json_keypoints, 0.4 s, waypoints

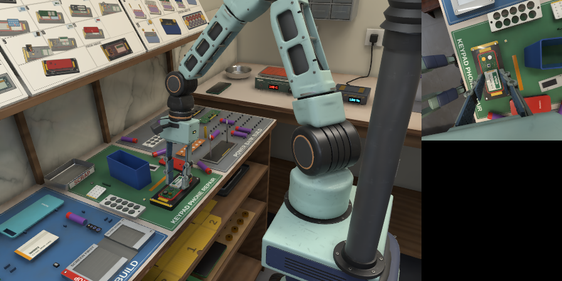R 432 -14 40, 0 21 -98, 100 0 0, 42. Base. Camera -89 671 623, 45 -76 -47, -87 -49 -4
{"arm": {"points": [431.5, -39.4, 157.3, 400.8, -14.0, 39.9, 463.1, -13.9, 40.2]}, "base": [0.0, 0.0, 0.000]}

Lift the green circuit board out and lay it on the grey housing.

{"arm": {"points": [431.3, -39.2, 161.3, 403.7, -14.0, 43.8, 460.2, -13.9, 44.1]}, "base": [-0.1, 0.1, 0.000]}
